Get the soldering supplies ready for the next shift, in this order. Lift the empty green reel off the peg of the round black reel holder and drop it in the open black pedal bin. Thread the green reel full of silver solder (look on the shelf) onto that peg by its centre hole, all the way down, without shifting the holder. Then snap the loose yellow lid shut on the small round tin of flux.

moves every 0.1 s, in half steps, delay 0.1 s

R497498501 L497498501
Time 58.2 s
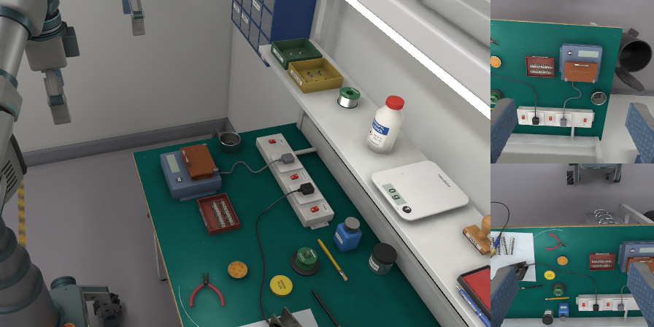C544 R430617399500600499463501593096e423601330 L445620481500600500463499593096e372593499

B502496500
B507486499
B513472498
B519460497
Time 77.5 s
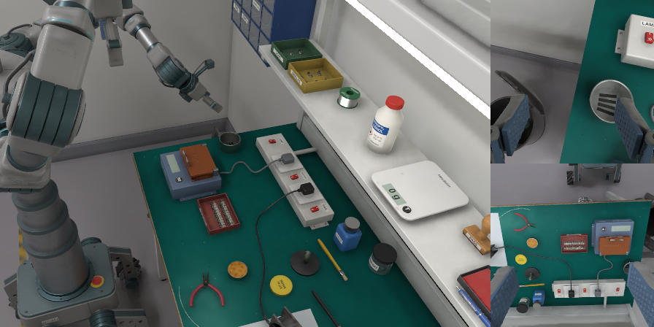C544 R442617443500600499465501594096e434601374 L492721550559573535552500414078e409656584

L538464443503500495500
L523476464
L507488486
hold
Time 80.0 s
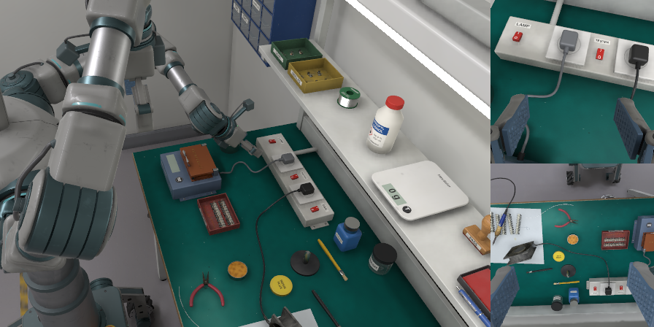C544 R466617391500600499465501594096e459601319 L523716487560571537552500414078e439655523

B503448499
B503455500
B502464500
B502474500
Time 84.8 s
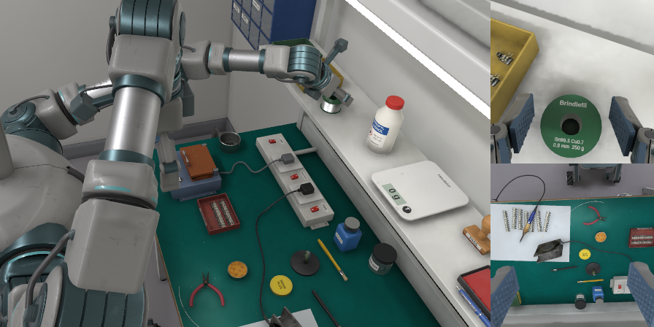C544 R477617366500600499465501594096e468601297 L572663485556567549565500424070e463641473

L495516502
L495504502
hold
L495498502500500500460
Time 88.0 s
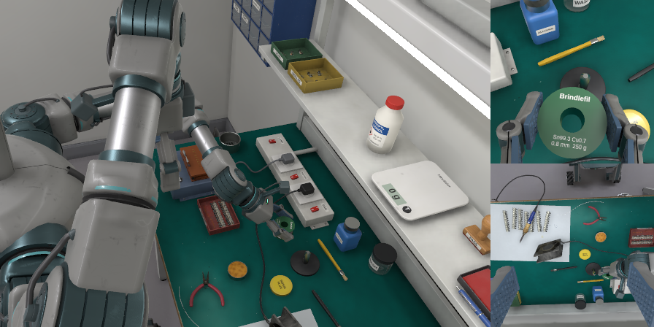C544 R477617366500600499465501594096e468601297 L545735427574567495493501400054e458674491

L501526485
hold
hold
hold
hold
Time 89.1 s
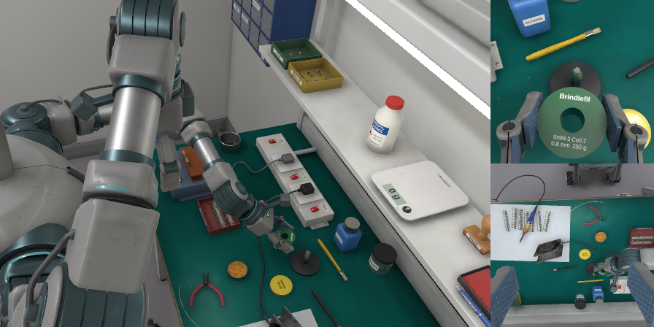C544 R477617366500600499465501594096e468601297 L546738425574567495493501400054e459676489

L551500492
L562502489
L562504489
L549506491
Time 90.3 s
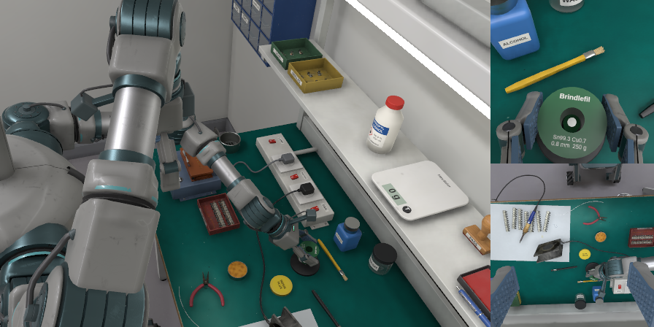C544 R477617366500600499465501594096e468601297 L564751422574567495493500400054e466686474

L496522500
L496510500
hold
hold
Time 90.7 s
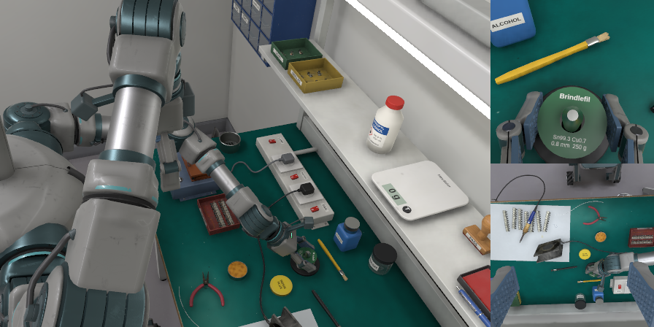C544 R477617366500600499465501594096e468601297 L564756423574567495493500400054e465689473

L497498501500500500523
hold
hold
hold
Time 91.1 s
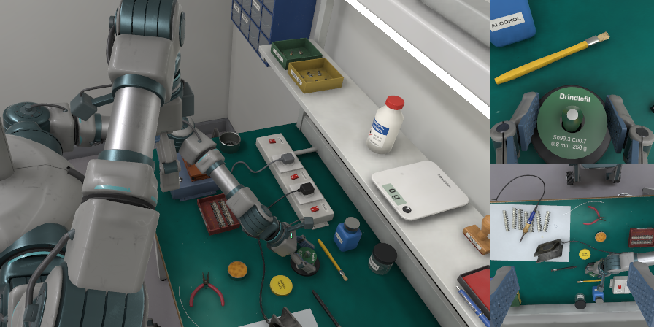C544 R477617366500600499465501594096e468601297 L564756423574567495493500400076e465689473

hold
hold
L493482501e504486502
L486458502e502470514
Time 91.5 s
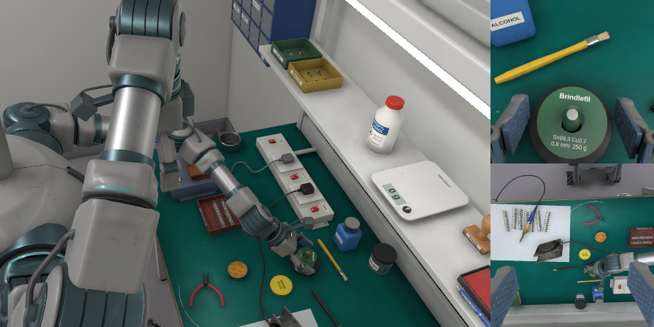C544 R477617366500600499465501594096e468601297 L563755422574567495493500400078e466688473

L483438503e501462521
L481432502e497460523
L475426496e498456521
L471418490e496452521
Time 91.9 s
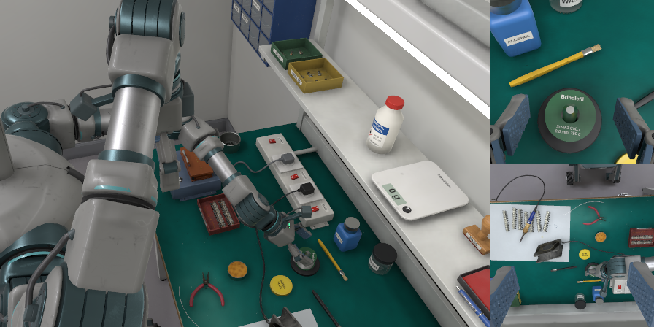C544 R476617366500600499465501594096e468601297 L560743422574567495493501400078e465681478

L465410480e496446516
L457404474499502502500e494440517
L447434464499512502500
L438492459500526504500
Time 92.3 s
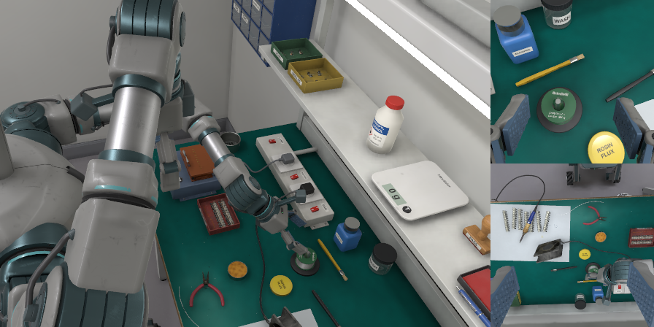C544 R476617366500600499465501594096e468601297 L550724416573567492489500401078e463668484

L440546460502534505500
L448580466502536505500e492538512
L458584472500532504500e496540503
L470568480498524504500e498534499
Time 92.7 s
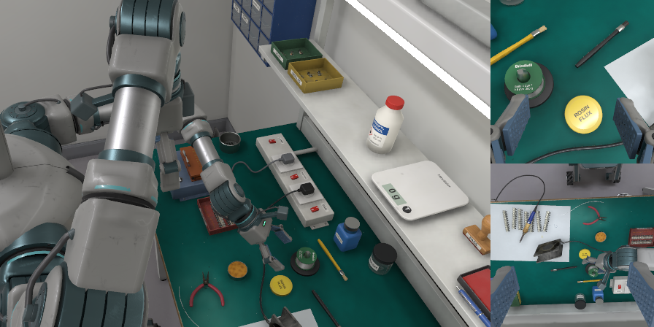C544 R477617366500600499465501594096e468601297 L539739409567570475465500406078e461674486

L479542489499514502500
L488516496
L496502500500502500500
hold
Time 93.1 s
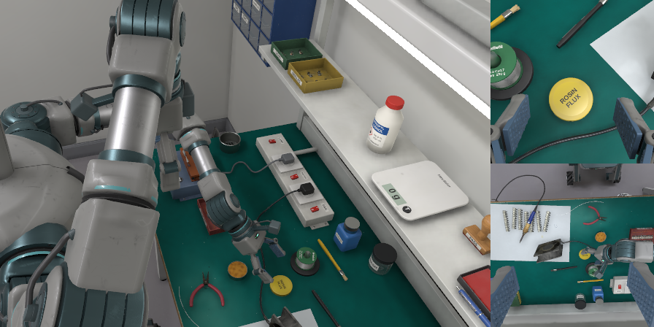C544 R477617366500600499465501594096e468601297 L537745407565571471459500409078e461677486

hold
L509520496500500500497
L521542490
L522550489
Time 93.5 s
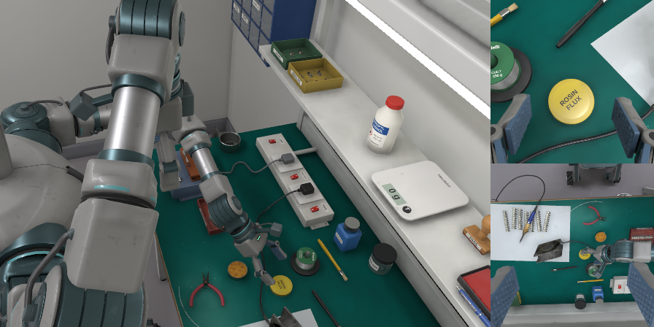C544 R476617366500600499465501594096e468601297 L539750406564571471459500409075e462681483

L520544492e511528470
L514536494
L510526494
L504514497
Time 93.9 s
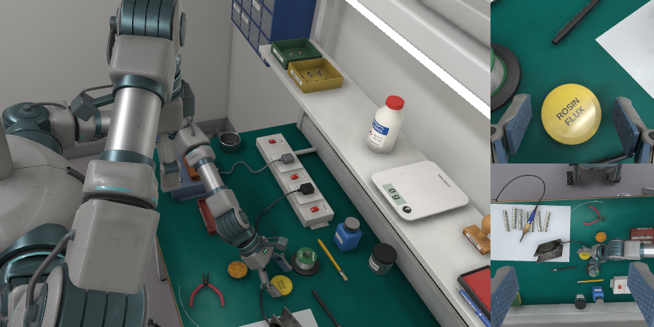C544 R477617366500600499465501594096e468601297 L543758404564571471459500409075e464686478

hold
L497498501502500501500
hold
L497496501500500500460
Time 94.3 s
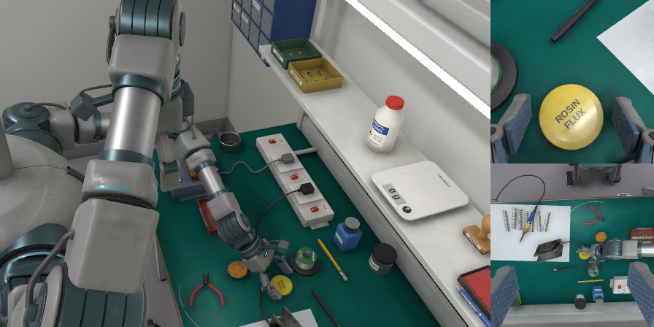C544 R476617366500600499465501594096e468601297 L544759404564571471459500409075e464687478

L496496503498500499460
L496496503500500500460
L497496501500500500460
L498496499500500500490
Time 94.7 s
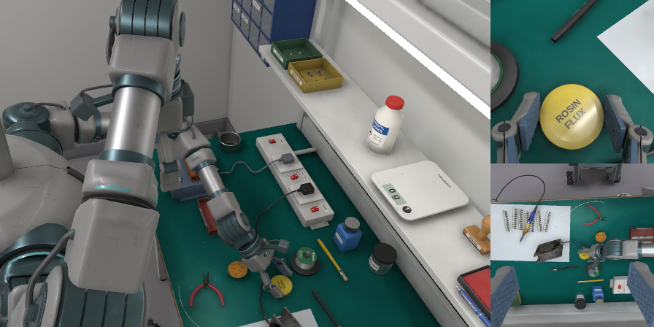C544 R477617366500600499465501594096e468601297 L543759404564571471459500409059e464687478

L497498501500500500490
L496484503501500498490
L494462504
L486436506500502500500
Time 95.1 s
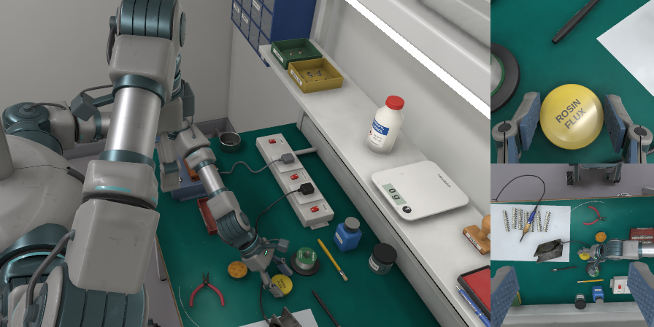C544 R477617366500600499465501594096e468601297 L543756404564571471459500409059e464685479

L470420514500506500500e494436533
L451420522497510501500
L427432532499514502500
L409456541500518500500
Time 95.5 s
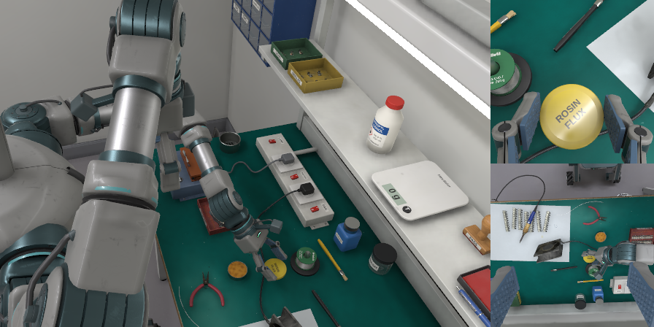C544 R477617366500600499465501594096e468601297 L533740409562571467453500412059e459673490

L400480546500518500500e443478576
L399506545499518502500e443490567
L401528544499518502500e442506560
L417540536500516500500e449520548
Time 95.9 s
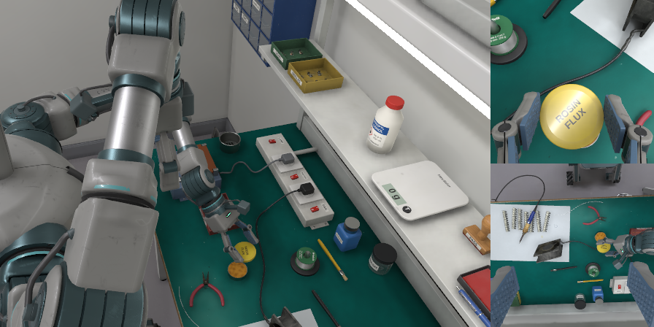C544 R476617366500600499465501594096e468601297 L512741418558571459442500419059e446671506

L439542527500512500500e458532535
L461532516501508503500e471530521
L481516506
hold
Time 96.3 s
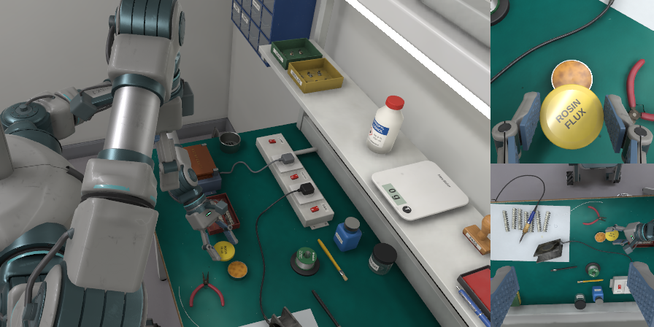C544 R476617366500600499465501594096e468601297 L503747422554571455437500423059e439677511

hold
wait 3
L498498499
hold
hold
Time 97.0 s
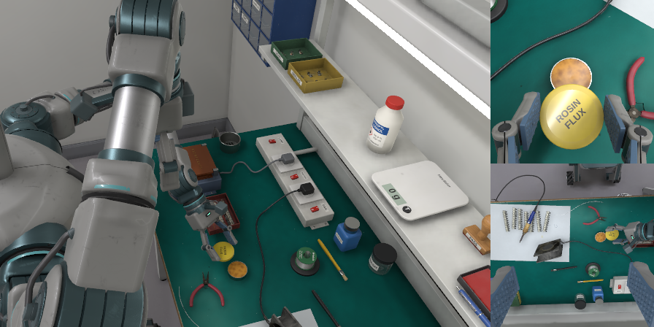C544 R476617366500600499465501594096e469601297 L503748422554571455437500423059e439677511

hold
L509506491493500492500e490538502
L517514484488500485500e479576501
L523520482487500482500e471592499
L523520482485500481500e466598492
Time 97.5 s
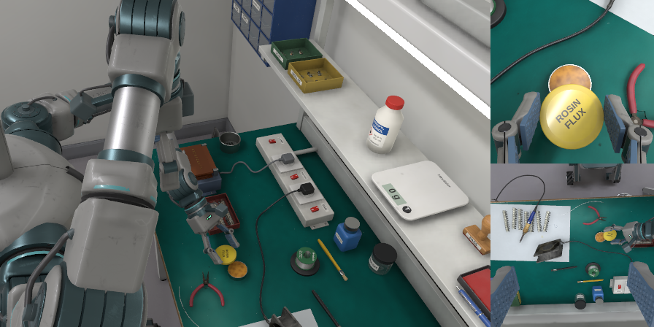C544 R476617366500600499465501594096e469601297 L506750419559565451436500423059e436689511

L520520483485500481500e465590489
L518516487489500483500e469576486
L515508488494498490500e483552485
L513502488497498496500e498528486
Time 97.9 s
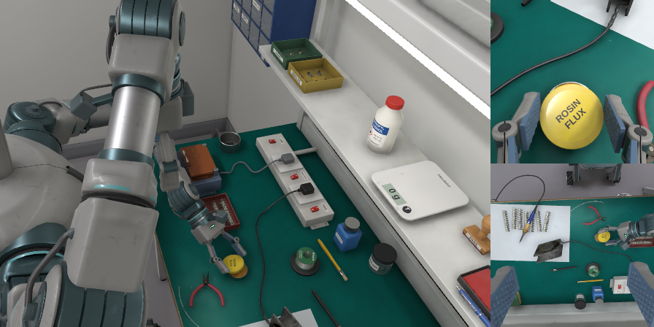C544 R476617366500600499465501594096e468601297 L511754416565553446436500423059e430704508

L510500489e506514488
L509498491502500501500e510506489
L508500493509500509500e526486489
L506502492515500519500e548462486
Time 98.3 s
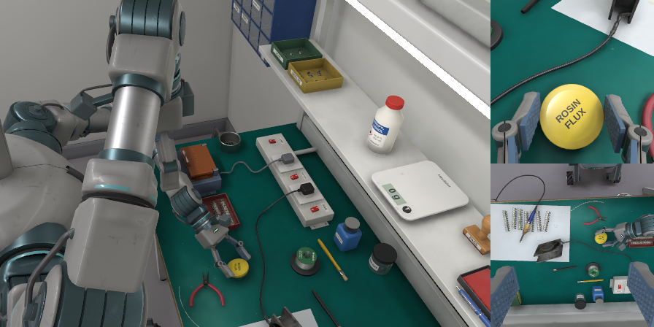C544 R476617366500600499465501594096e469601297 L514754413565553447437500423059e433705505

L505504494519500525500
L503506495519500523500
L501508498514500516500
L498512499
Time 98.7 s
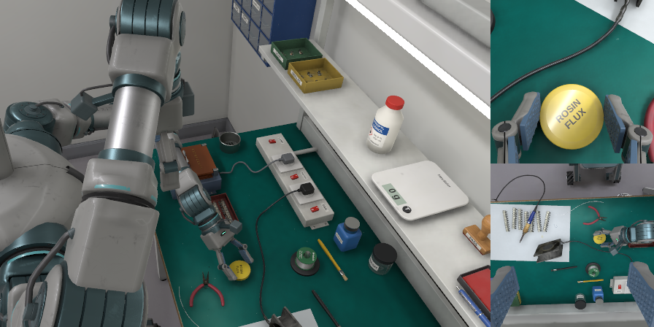C544 R477617366500600499465501594096e469601297 L515756412555570454437500423059e443696502

L497518501
L496524503500500500500
L497524501
L497522501
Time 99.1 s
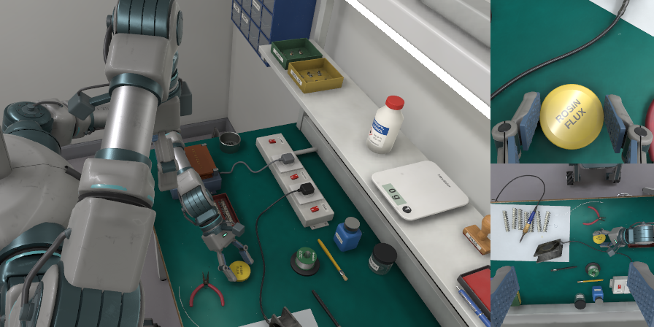C544 R476617366500600499465501594096e469601297 L515756412555570455436500423059e443697502

L497512501
L497500501
L497490501
L498482499e509480500
